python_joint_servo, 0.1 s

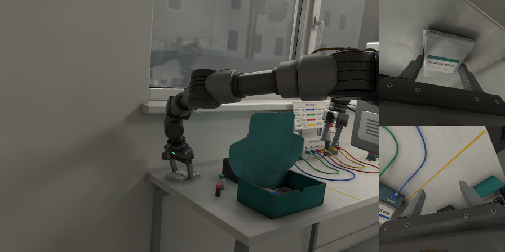R joints 106 11 -113 93 -60 14 91, 542 -59 982, 2 15 -99, -99 13 0, 75. L joints 76 49 -103 49 -49 23 43, 624 511 822, 26 -28 -93, 81 59 5, 76. Torso joints 761. Base. Camera -621 794 1248, 96 -23 -18, -22 -97 7
right.servo_j([1.843, 0.196, -1.979, 1.629, -1.049, 0.248, 1.590])
right.gripper.move(0.075)
left.servo_j([1.334, 0.851, -1.800, 0.850, -0.861, 0.405, 0.753])
left.gripper.move(0.076)
torso.move(0.761)
base.move(0.000, 0.000, 0.000)

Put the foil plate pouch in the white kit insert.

left.servo_j([1.341, 0.872, -1.788, 0.893, -0.863, 0.379, 0.762])
left.gripper.move(0.075)
base.move(0.000, 0.000, -0.001)
